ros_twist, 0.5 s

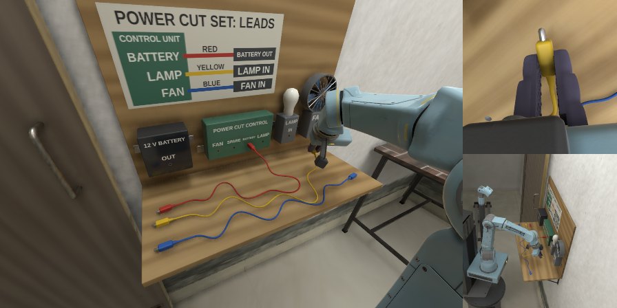R 532 -72 964, 50 -4 -86, -7 -100 0, 12. Base. Head 1 32. Camera 29 186 1258, 85 1 -53, 1 -100 0

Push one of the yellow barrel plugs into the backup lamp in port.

twist: {linear: {x: 0.005, y: 0.095, z: 0.031}, angular: {x: -0.01, y: 0.00, z: 0.84}}
gripper: {position: 0.000}
cmd_vel: {linear: {x: 0.000, y: 0.000}, angular: {z: 0.000}}
head: {pan: 0.00, tilt: 0.00}
